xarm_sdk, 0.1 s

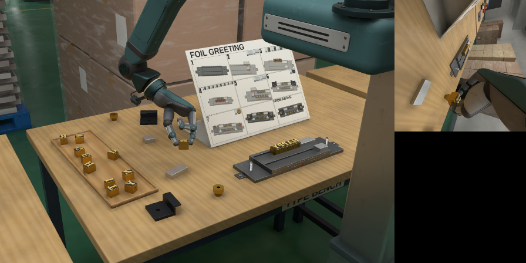R 395 196 954, -64 25 -72, -33 -94 -4, 11, tips 15 28 124, 15 65 125, 7 44 67. Base. Camera -449 706 1450, 76 -49 -43, -54 -84 1
arm.set_servo_cartesian([394.7, 196.1, 954.4, -177.1, 43.6, -17.3])
arm.set_gripper_position(98)
arm.move_thumb(14.6, 28.4, 124.4)
arm.move_index(14.9, 65.1, 125.5)
arm.move_middle(6.6, 43.9, 66.7)
base.move(0.0, 0.0, 0.0)

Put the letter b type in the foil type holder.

arm.set_servo_cartesian([392.6, 189.3, 955.2, -180.1, 43.2, -21.4])
arm.set_gripper_position(0)
arm.move_thumb(14.9, 34.0, 123.3)
arm.move_index(16.0, 60.6, 124.4)
arm.move_middle(6.6, 43.9, 66.6)
